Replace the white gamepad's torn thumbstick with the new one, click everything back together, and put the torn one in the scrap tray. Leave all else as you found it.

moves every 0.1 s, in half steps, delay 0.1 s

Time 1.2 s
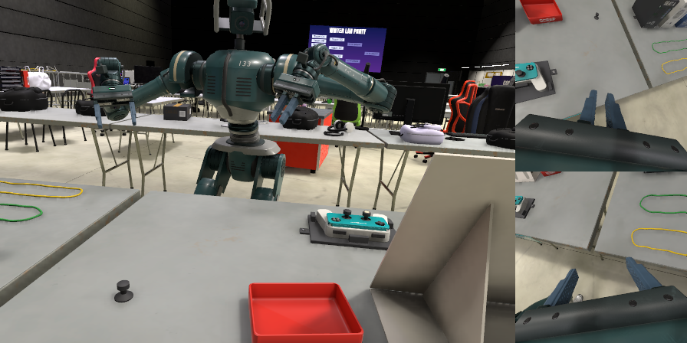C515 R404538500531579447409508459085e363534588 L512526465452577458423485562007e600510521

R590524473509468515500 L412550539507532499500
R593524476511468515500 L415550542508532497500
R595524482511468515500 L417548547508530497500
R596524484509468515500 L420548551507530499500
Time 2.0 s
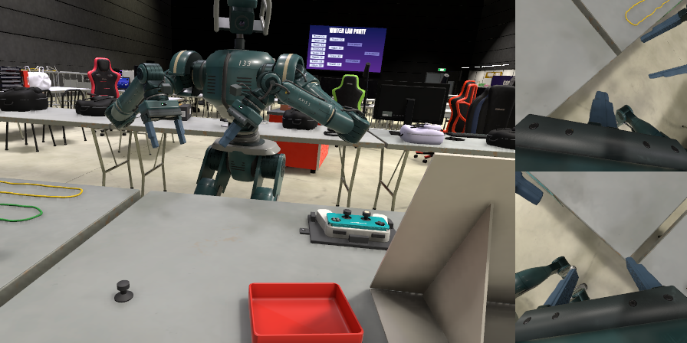C515 R445549492530592476438500421085e384534553 L476547487443582491457479588000e575530506

R554512501506484507500 L463522532503514499500
R522504500501494503500 L486508513
hold
hold
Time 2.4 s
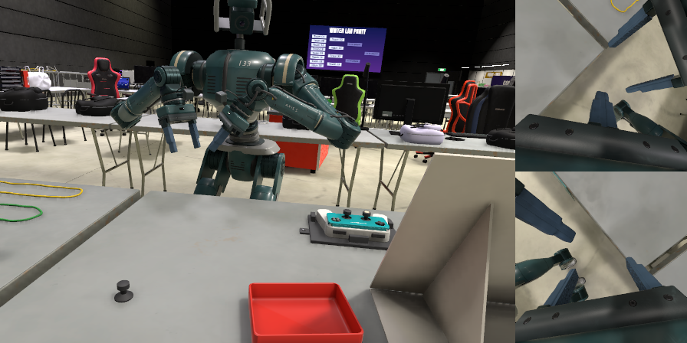C515 R452551492528594481444500417085e389533548 L471549492443582496463479590000e571533505

hold
B501501501
R500500500 B505505505
B510510511
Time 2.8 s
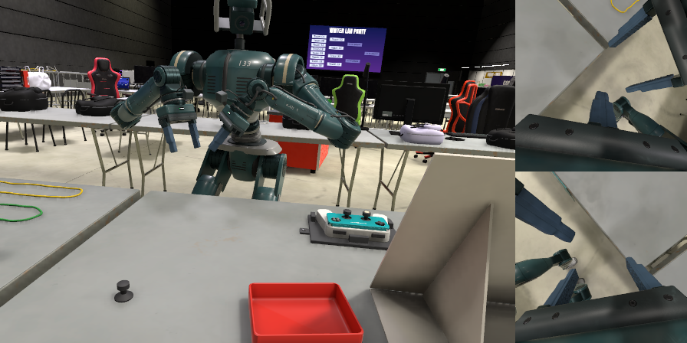C515 R453551491529594480445500417085e390534547 L472549491443582495462479590000e572533505

B515515516
L501502498 B520519521
B524524525
B528528529
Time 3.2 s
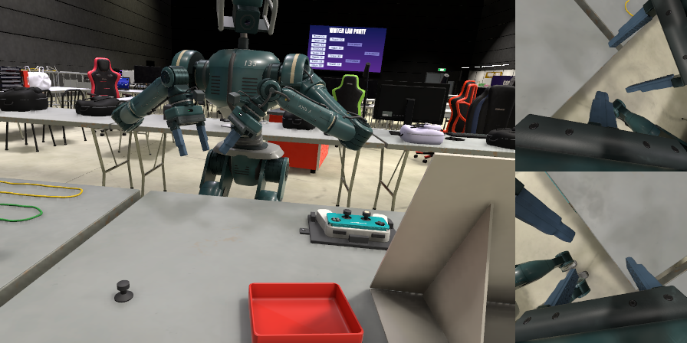C515 R465551478530594482450500414085e398534531 L484549479443582492457479588000e583533500

B530531533
B533533536
B535535538
B536537540
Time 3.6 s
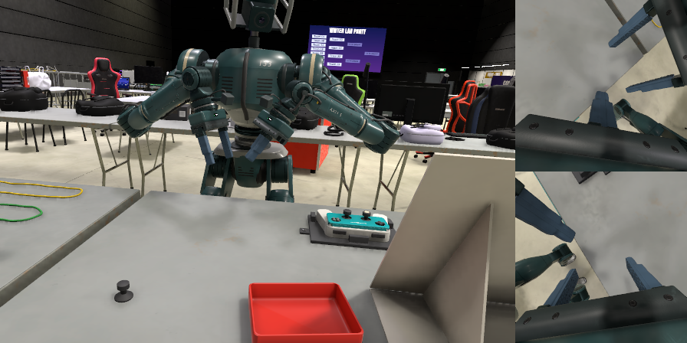C515 R487551458532594486459500409085e415534503 L506549461445582486447479582000e602533492

B537538540
B537539540
B536538540
B535536539
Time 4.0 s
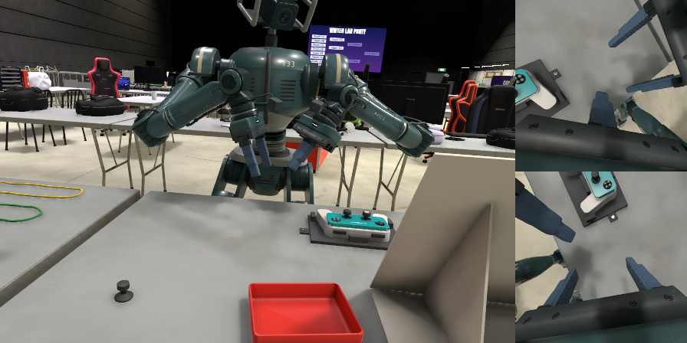C515 R515551438533594490471500404085e438534474 L533550444447582479438478575000e624533486

B534534536
B531532534
B528529531
B525525527
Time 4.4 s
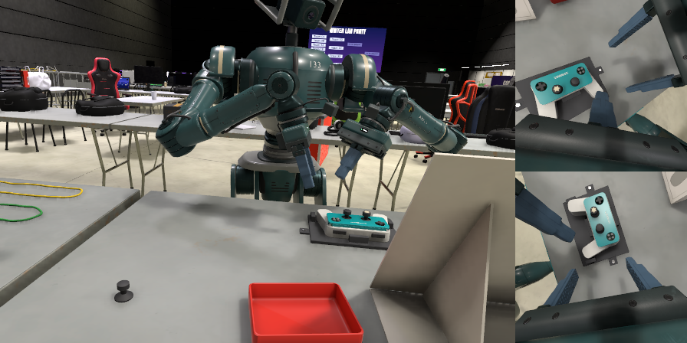C515 R541551424534594493481500402085e460533452 L558550432449582474430478568000e644533484

B521520522
B516516518
B512511513
B507507507
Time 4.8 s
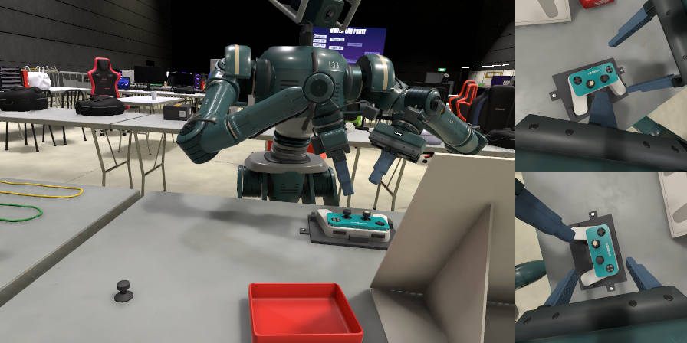C515 R555551418534594495487500401085e473533441 L572550426451582471426478564000e655533483

hold
hold
R515520500500500500493 L502532505
R532542496500498500500 L504566506500498500500
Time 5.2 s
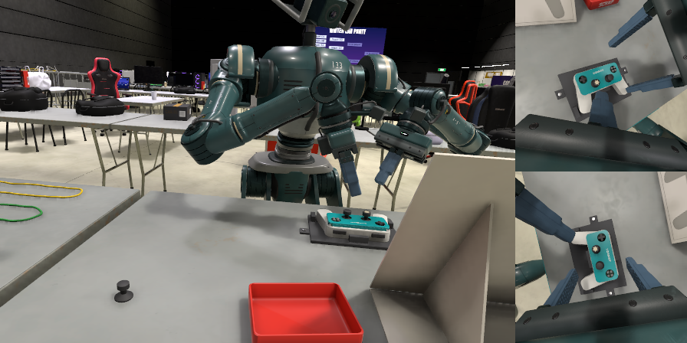C515 R557552417534594495487500401083e474534440 L573552427451582471426479564000e656534485

R536554496 L506574507
R531554498 L504564506500498500500
R520552500 L501552503
R509544499 L500544500
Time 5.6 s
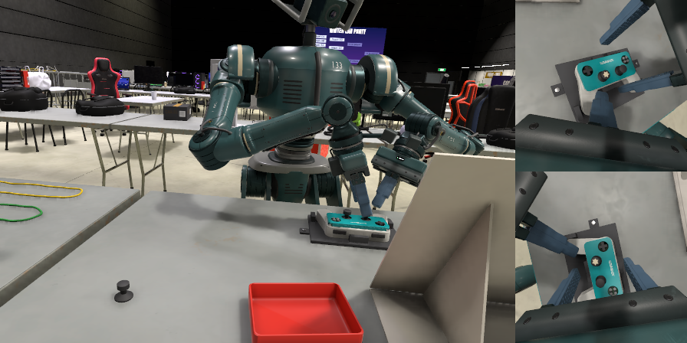C515 R563564417534594496488500401078e478538442 L574566428451582470425478563000e657538491

R503530499 L500536500
R498518499 L500530500
R498508499 L501526503
R501504498
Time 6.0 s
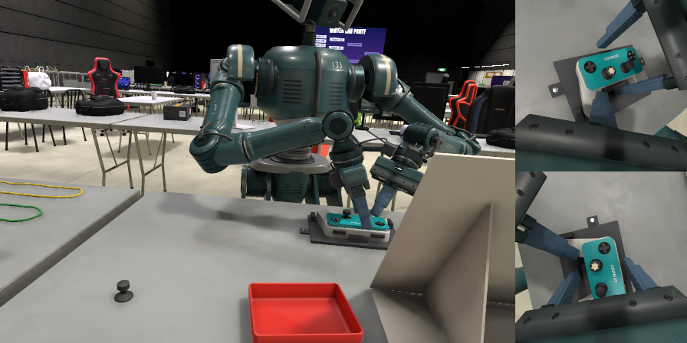C515 R563569417534594495488499401078e478540443 L574569427450581468425479563000e657539492

hold
R501500498500500500460
R501500498500500500460
R501502498500500500460
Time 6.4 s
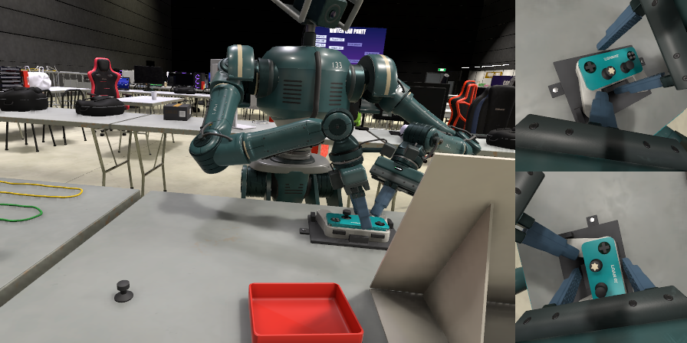C515 R564569417534594495488499401064e478540443 L574569427450581468426479563000e657539493

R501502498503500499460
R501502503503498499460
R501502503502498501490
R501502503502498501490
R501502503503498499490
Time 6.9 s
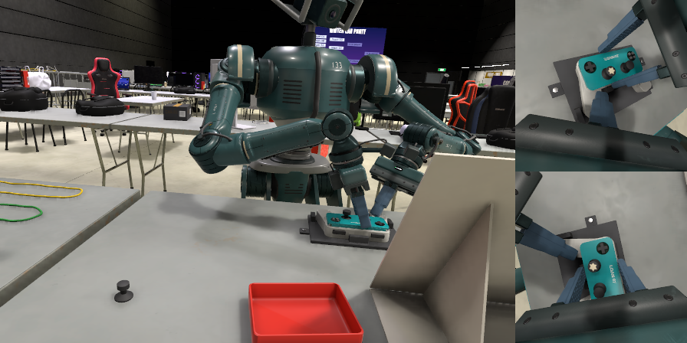C515 R564569416535594495488499401057e477540443 L574569427450581468426479563000e657539493

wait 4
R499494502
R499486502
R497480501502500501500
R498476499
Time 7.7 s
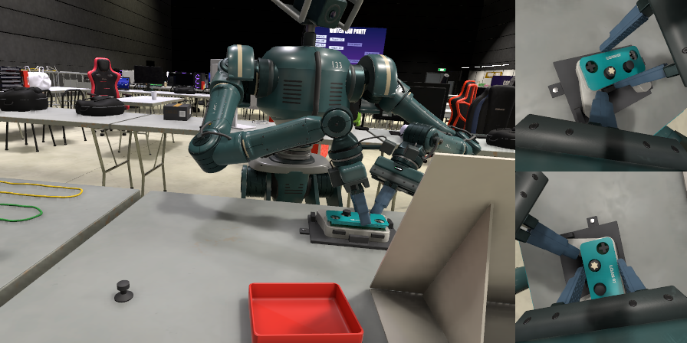C515 R563566417535594496488500401057e477539442 L574569427450581468426479563000e657539493

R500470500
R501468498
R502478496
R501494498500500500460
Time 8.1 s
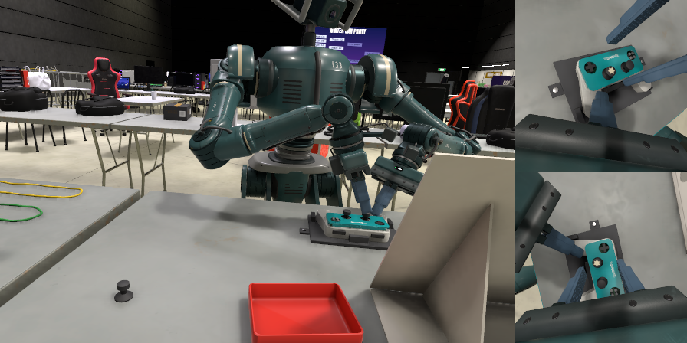C515 R563560417535594495488500401047e478536441 L574569427450581468426479563000e657539493

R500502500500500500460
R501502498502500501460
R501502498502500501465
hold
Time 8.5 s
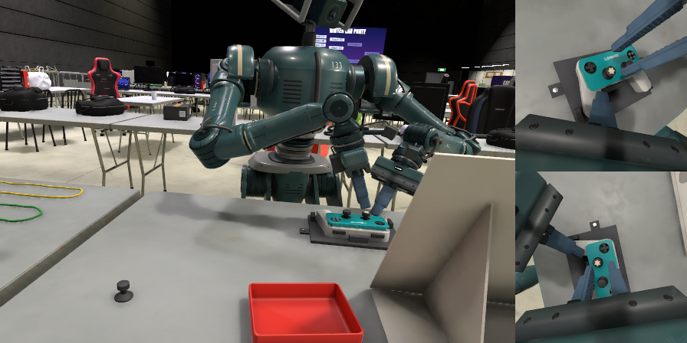C515 R563560417535594496488500401017e478536441 L574569427450581468426479563000e657539492

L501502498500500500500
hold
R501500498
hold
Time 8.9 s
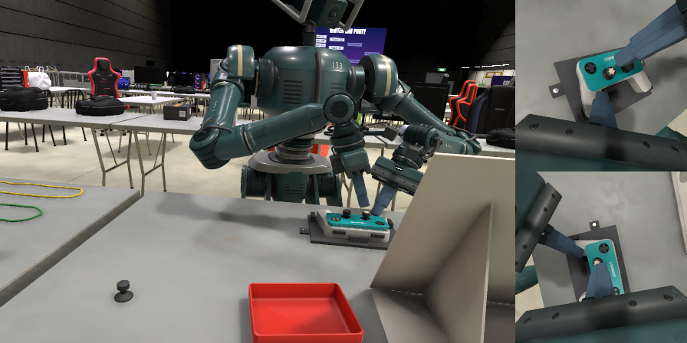C515 R563560417534594496488500401000e478536441 L574569427450580468426479564000e657539493

hold
R500502500500500500540
R500502500500500500540
R500500500500500500540
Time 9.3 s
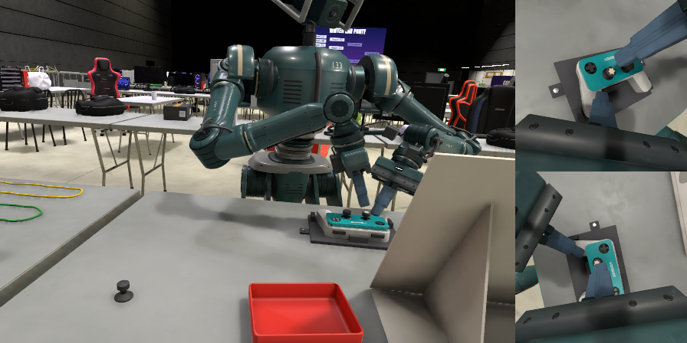C515 R563560417534594496488500401007e478536441 L574569427450581468426479564000e657539493

R500500500500500500540
R500500500500500500540
R500502500500500500540
R500502500500500500540
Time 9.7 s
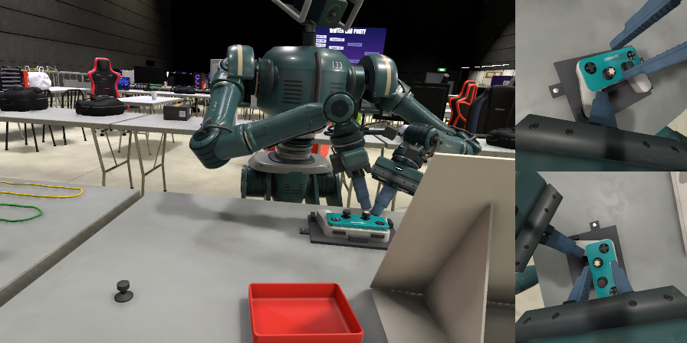C515 R563560417534594496488500401043e478536441 L574569427450581468426479564000e657539493

R500502500500500500535
hold
hold
hold
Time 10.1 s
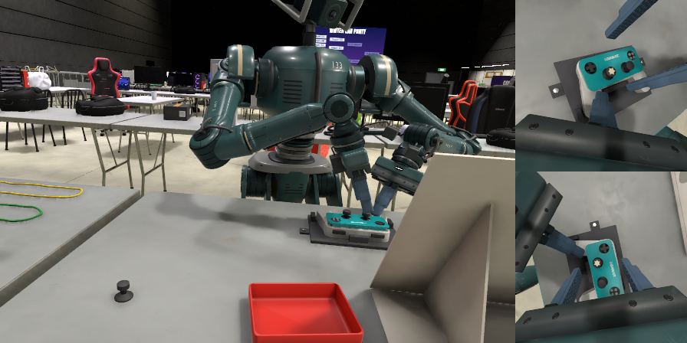C515 R563560417535594496488500401078e478536441 L574569427450581468426479564000e657539493

hold
R501502498
R502514496500498500500 L500506500
R503528497500494500500 L500512500
R503534497 L500518500
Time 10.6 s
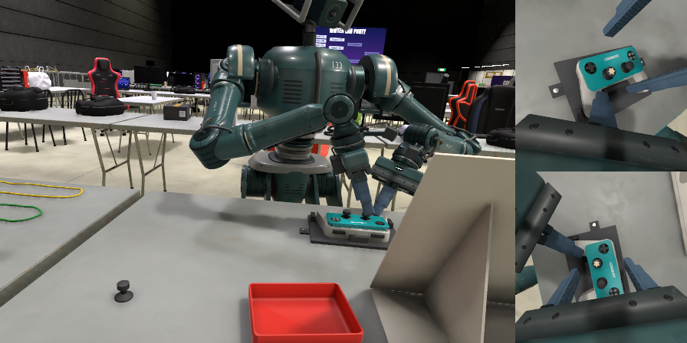C515 R564562417534594496489500401078e478537441 L574569427450580468426480564000e657539493

R502532496 L500522500
R501526498
R501520498 L500524500
R501512498
